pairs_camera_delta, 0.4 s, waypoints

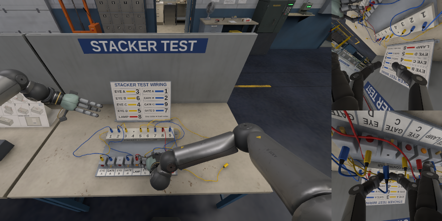R -65 248 708, -19 -2 98, -94 29 -17, 9, tips 0 -15 144, 23 87 142, 0 12 145, -23 78 145. L -364 -5 673, 72 31 62, -62 -9 78, 23, tips 0 21 145, 23 -102 129, 0 -19 147, -23 -99 133. Base. Head 0 45. Camera 789, 0 -70 -71

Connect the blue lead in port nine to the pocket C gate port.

R: position x=-3 y=+6 z=+5 rotation rx=+2.8 ry=+1.0 rz=+9.8 grip=-9 thumb thumb_x=+0 thumb_y=+13 thumb_z=-5 index index_x=+0 index_y=+2 index_z=-1 middle middle_x=+0 middle_y=-21 middle_z=-10 ring ring_x=+0 ring_y=+0 ring_z=+0 | L: position x=+0 y=+0 z=+0 grip=+1 thumb thumb_x=+0 thumb_y=+0 thumb_z=+0 index index_x=+0 index_y=+0 index_z=+0 middle middle_x=+0 middle_y=+0 middle_z=+0 ring ring_x=+0 ring_y=-3 ring_z=-3 | base forward=+0 left=+0 turn_left=+0.0
